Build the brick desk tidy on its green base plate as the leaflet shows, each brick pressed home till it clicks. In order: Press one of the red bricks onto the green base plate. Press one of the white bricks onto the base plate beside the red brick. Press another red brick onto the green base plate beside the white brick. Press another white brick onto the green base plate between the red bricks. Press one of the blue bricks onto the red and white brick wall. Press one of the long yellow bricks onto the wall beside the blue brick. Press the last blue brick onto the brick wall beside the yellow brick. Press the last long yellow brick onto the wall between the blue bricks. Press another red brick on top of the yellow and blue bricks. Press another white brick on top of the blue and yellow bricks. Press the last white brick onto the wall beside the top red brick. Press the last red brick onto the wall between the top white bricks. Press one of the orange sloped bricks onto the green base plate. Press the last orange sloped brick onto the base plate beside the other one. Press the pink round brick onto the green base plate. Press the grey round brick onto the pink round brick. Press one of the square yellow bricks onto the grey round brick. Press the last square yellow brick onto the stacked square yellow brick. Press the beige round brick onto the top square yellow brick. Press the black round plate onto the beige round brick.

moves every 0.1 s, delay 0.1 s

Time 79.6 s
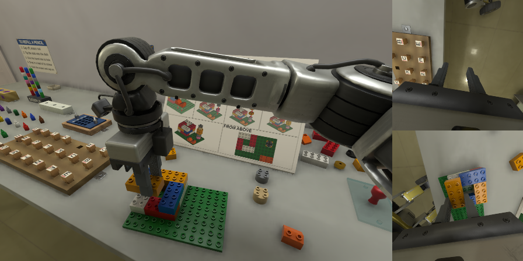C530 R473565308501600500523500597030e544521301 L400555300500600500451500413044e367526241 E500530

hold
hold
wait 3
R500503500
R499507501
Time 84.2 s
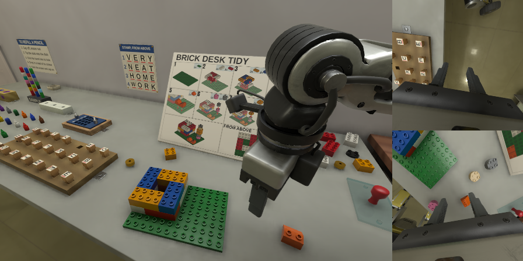C530 R527561299506599513570487570052e591519289 L400555300500600500451500413044e367526241 E500530

R569501514506521500500
R567500520506520501500
R564500528506520501500
R561500534507520501500
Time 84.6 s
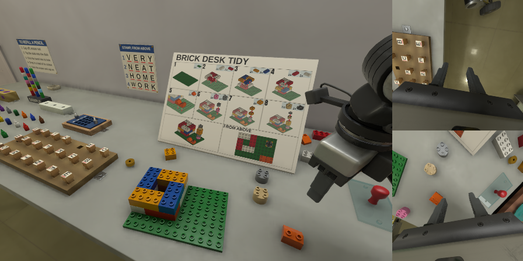C530 R555561306509598520588483545052e613524269 L400555300500600500451500413044e367526241 E500530

R557500541507520501500
R554500547507520502500
R549500552508520502500
R544500556508520502500
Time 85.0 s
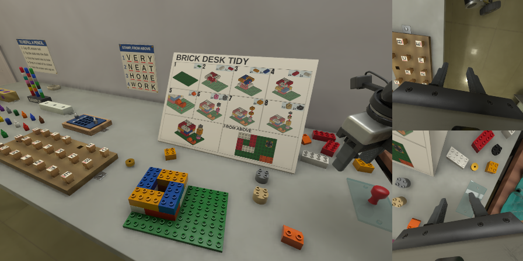C530 R578561324512596526597483516052e619528259 L400555300500600500451500413044e367526241 E500530

R539501560508520503500e491498518
R535501563509520503500e486495525
R531504565509519503500
R527509565509519503500
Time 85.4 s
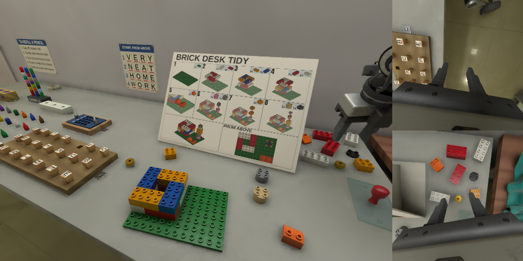C530 R594560349516593532598488485052e615527266 L400555300500600500451500413044e367525241 E500530

R524516565509518504500
R520521562509517504500
R514523548507513503500
R509522532505509502500
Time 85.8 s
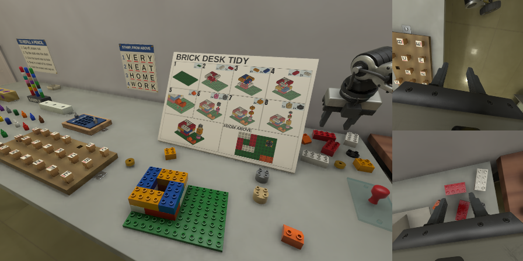C530 R603567375519591538592497460052e603529282 L400555300500600500451500413044e367525241 E500530

R505515517504505500500
R502509507
hold
R501501500500500500500
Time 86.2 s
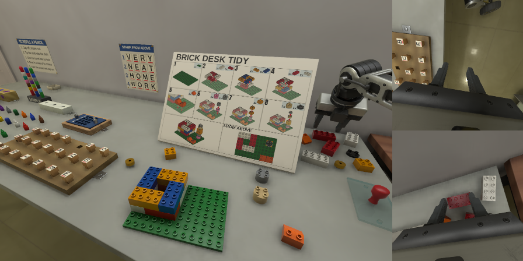C530 R605573381521589540589500455052e596532287 L400555300500600500451500413044e367525241 E500530

hold
hold
R499501499500499500530
R499501498500498500500
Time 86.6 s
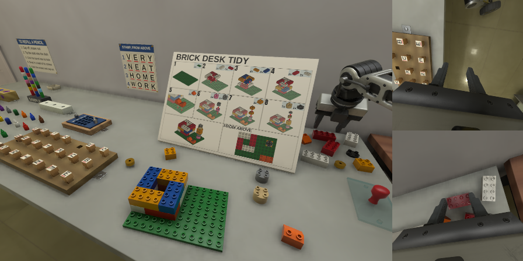C530 R605573381521589540589500455055e596532287 L400555300500600500451500413044e367525241 E500530

R500502498500498500500
R500503498500498500500
R500508499
R500513499
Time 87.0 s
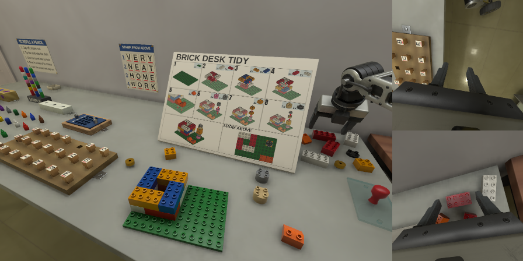C530 R605574380519589541590500457082e598532286 L400555300500600500451500413044e367525241 E500530

R500515500
R500512500
hold
hold
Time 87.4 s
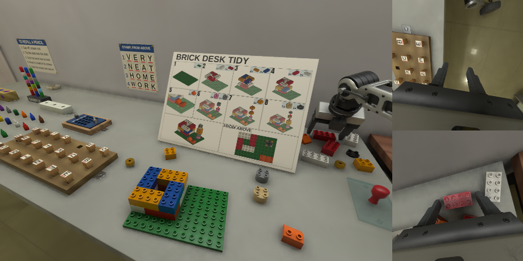C530 R604579380519589541590500457082e598535286 L400555300500600500451500413044e367525241 E500530

R501500500
hold
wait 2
R500500500500500500460
R500500500500500500460
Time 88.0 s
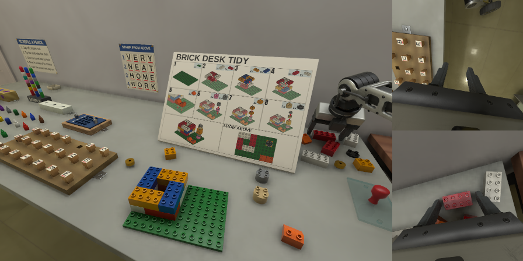C530 R605580380519589541590500457081e598535286 L400555300500600500451500413044e367525241 E500530

R500500500500500500460
R500500500500500500490
R500500500500500500490
R499500500500500500490
R499497499
R499491499500499500500
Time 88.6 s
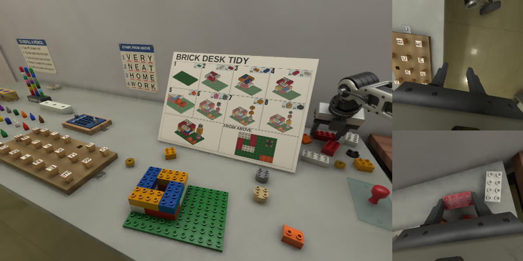C530 R604580380519589541590500457062e598535286 L400555300500600500451500413044e367525241 E500530

R497479490499497500500
R492464474497493500500
R486455458496488500500
R480457447494484500500
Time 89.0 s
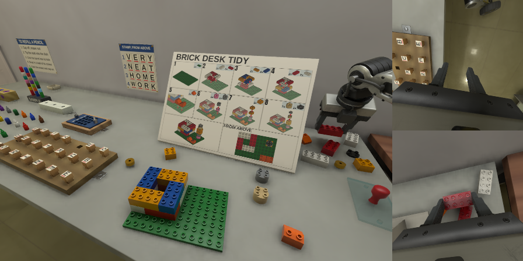C530 R602568373517590540593499464062e603531282 L400555300500600500451500413044e367525241 E500530

R475470442494482500500
R472485441494482500500
R470496441494482500500
R467500443494481500500e516501470
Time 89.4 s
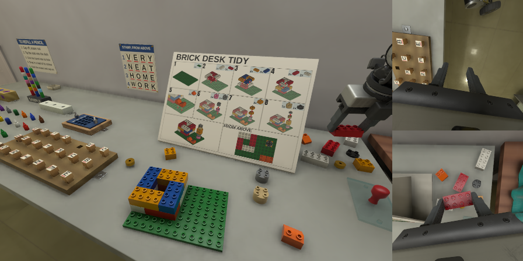C530 R592558349508593537599496489062e614528267 L400555300500600500451500413044e367526241 E500530

R463500446495481501500e512498474
R459501448495481501500
R455501451496481501500
R452501455497481502500
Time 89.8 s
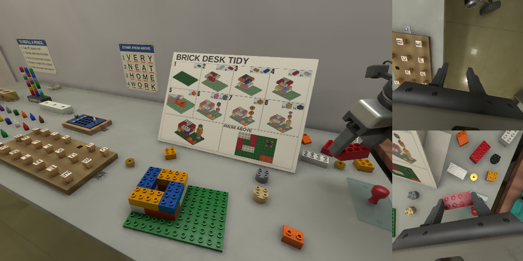C530 R576558326498595532599496517062e620529256 L400555300500600500451500413044e367526241 E500530

R448500459497481502500
R444500464497481502500
R441501470498480502500
R438500476499480503500
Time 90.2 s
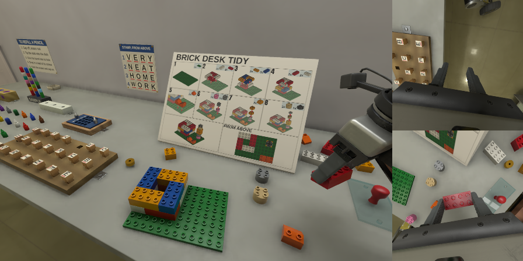C530 R554558309488596527590499543062e619528257 L400555300500600500451500413044e367526241 E500530

R436500482499481503500e477488539
R434500488500481504500e469487543
R433500494500481504500e463491546
R433500499501481504500e457493545
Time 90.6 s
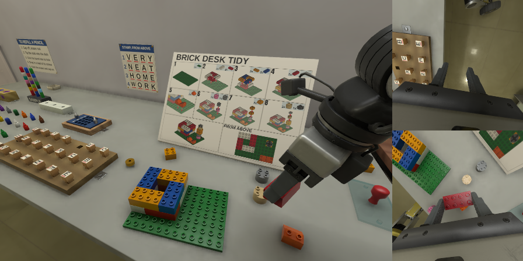C530 R527558302478595522575502566062e610523273 L400555300500600500451500413044e367526241 E500530

R433500504502481504500e454495541
R433499507502481504500e451497537
R434500512502481505500e449501532
R434501515503481505500
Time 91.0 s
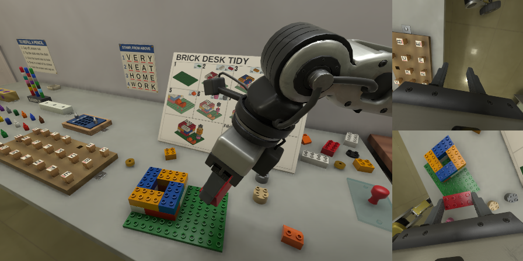C530 R500558304469594516554503584062e590521290 L400555300500600500451500413044e367526241 E500530

R436505518504482505500
R438509519504483505500
R447513518504485505500
R463516514503489504500
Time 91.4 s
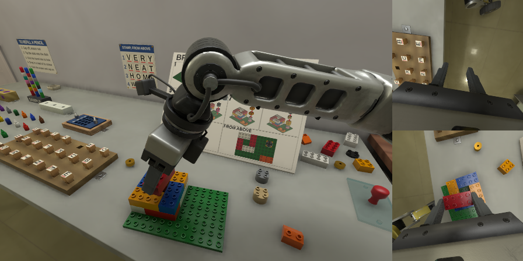C530 R474561311460591511530502595062e569524300 L400555300500600500451500413044e367526241 E500530

R479514508502494503500
R491509504
R497504501
hold
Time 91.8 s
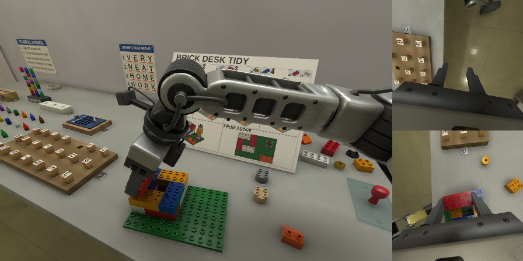C530 R466565314456589510523500597062e561528302 L400555300500600500451500413044e367526241 E500530

hold
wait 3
R500503500
R500505500
R500506500
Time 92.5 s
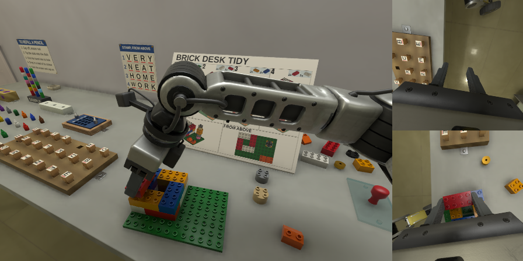C530 R466566314456589510523500597062e561529302 L400555300500600500451500413044e367526241 E500530

R500506500
R499508500
R499510500500500499500
R499513500
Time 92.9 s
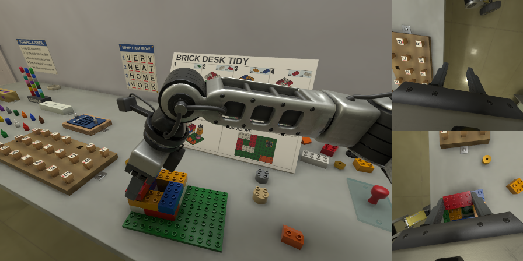C530 R466568314455589511523500597062e561530302 L400555300500600500451500413044e367526241 E500530

R499516500499500498500
R499515500
R500515500499500497500
R500510500499500498500
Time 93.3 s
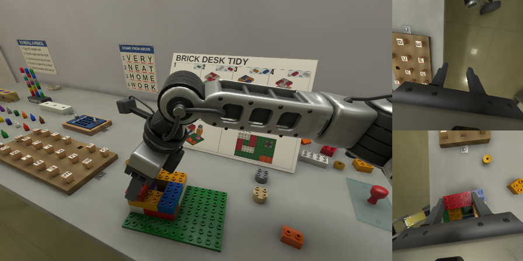C530 R465569314456589510523500597062e561530303 L400555300500600500451500413044e367526241 E500530

R501504500499500499500
R501502500500500500500
R501500500
R501500500
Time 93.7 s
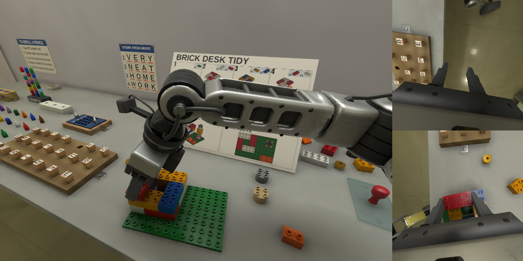C530 R466569314456589510523500597062e561530302 L400555300500600500451500413044e367526241 E500530

hold
hold
R500500500500500500511
hold
hold
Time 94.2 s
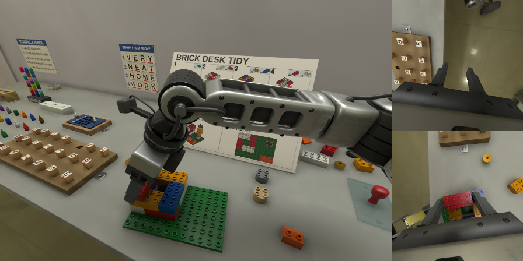C530 R466569314456589510523500597073e561530302 L400555300500600500451500413044e367526241 E500530

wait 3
R500499500
R501495500
R505489499499501500500
R520482497498507498500
R537478494496512496500
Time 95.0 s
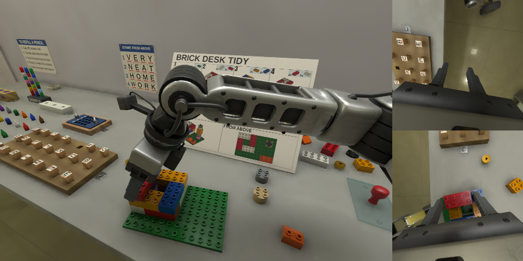C530 R467566314456589510523500597073e562529302 L400555300500600500451500413044e367526241 E500530

R554483493495517495500
R564494493494521495500
R569499495494523495500e552493477
R569500498495523495500
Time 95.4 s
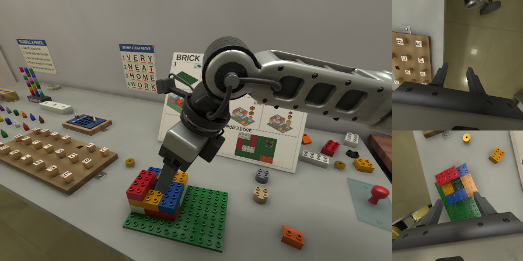C530 R487560311464592514546504589073e577524297 L400555300500600500451500413044e367526241 E500530

R569501501496523494500
R570502503496523494500
R570501507497523495500
R569501510497523496500
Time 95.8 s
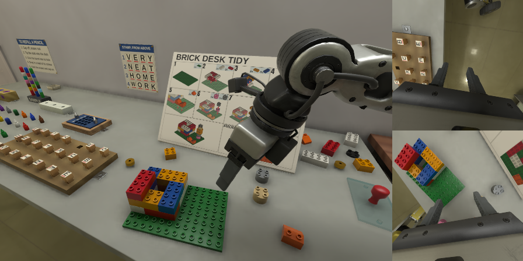C530 R520560312478596519576505565073e602524281 L400555300500600500451500413044e367526241 E500530

R568501514498524496500e530502465
R568501517499524495500
R567500521500524496500
R566500524501524496500
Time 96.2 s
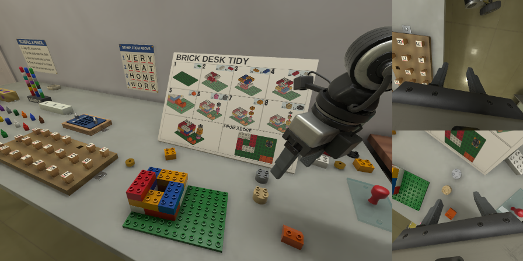C530 R545560317489597522592502540073e612525270 L400555300500600500451500413044e367526241 E500530

R564501528502524496500
R562501531503524496500
R561500535503523497500
R559500537504523497500
